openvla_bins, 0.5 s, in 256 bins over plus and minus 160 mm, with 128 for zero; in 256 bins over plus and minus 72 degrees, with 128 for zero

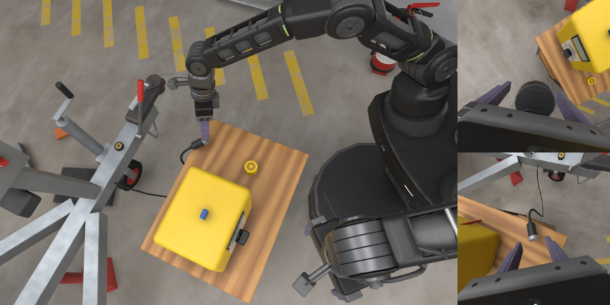R -76 -75 982, -3 58 81, -12 -81 57, 56. L 191 215 636, 9 37 92, -35 -86 38, 110. Camera 963, -9 -37 -92

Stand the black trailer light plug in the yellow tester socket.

127 153 162 128 127 128 123 128 128 128 128 128 128 255
